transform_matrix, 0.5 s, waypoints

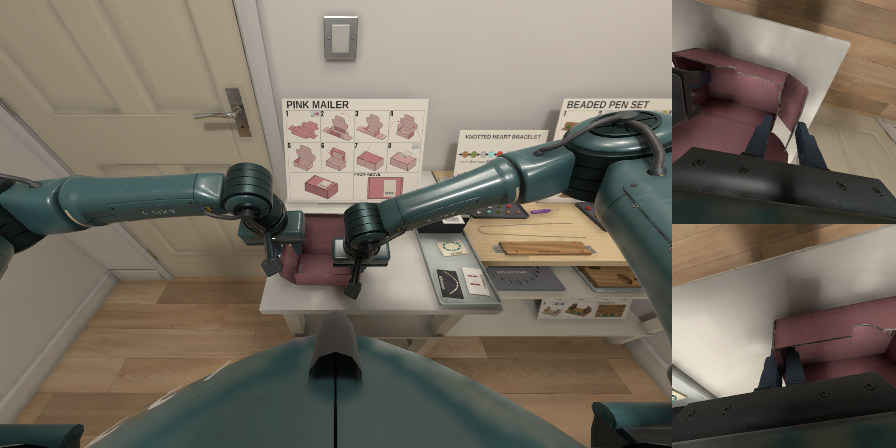R 408 -53 17, 26 -3 -96, 1 100 -3, 7. L 413 105 86, 27 -7 -96, 2 100 -6, 34. Base. Head 0 46. Camera 109 0 476, 70 0 -72, 0 -100 0
right matrix: -0.966 0.009 0.260 0.408 0.001 0.999 -0.033 -0.053 -0.260 -0.032 -0.965 0.017; gripper: 0.007
left matrix: -0.962 0.015 0.273 0.413 -0.003 0.998 -0.066 0.105 -0.274 -0.065 -0.960 0.086; gripper: 0.034
base: 0.000 0.000 0.000
head: -0.001 0.802

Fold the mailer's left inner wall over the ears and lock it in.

right matrix: -0.968 0.004 0.251 0.408 -0.007 0.999 -0.043 -0.053 -0.251 -0.043 -0.967 0.011; gripper: 0.006
left matrix: -0.962 0.022 0.273 0.413 -0.026 0.985 -0.170 0.122 -0.273 -0.171 -0.947 0.109
